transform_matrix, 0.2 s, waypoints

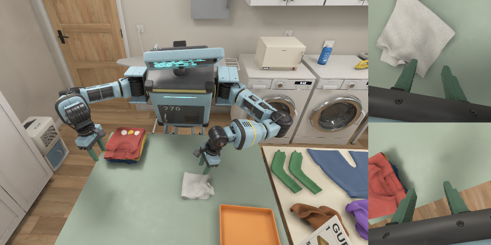R 491 -323 209, 3 14 -99, 98 -18 1, 49. L 437 131 80, 1 -25 -97, -93 -35 8, 44. Base. Camera 1082 93 869, -78 -6 -62, -7 100 -1
right matrix: 0.177 0.984 0.031 0.491 0.974 -0.179 0.137 -0.323 0.141 0.006 -0.990 0.209; gripper: 0.049
left matrix: 0.363 -0.932 0.010 0.437 -0.902 -0.354 -0.248 0.131 0.235 0.081 -0.969 0.080; gripper: 0.044
base: 0.000 0.000 0.000

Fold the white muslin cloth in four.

right matrix: 0.177 0.984 0.031 0.491 0.974 -0.179 0.138 -0.323 0.141 0.006 -0.990 0.209
left matrix: 0.233 -0.972 0.019 0.434 -0.951 -0.232 -0.204 0.122 0.203 0.029 -0.979 0.076
